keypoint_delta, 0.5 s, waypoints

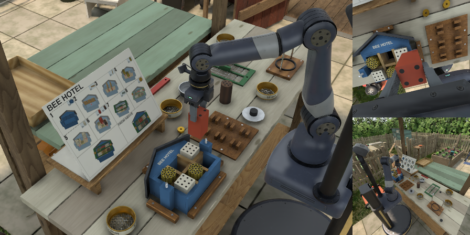R 74 883 991, 0 100 1, 55 0 84, 51. Base. Camera 1139, 0 67 74, 100 0 0

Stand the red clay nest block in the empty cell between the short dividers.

R442542427502499505496500494 B500500500
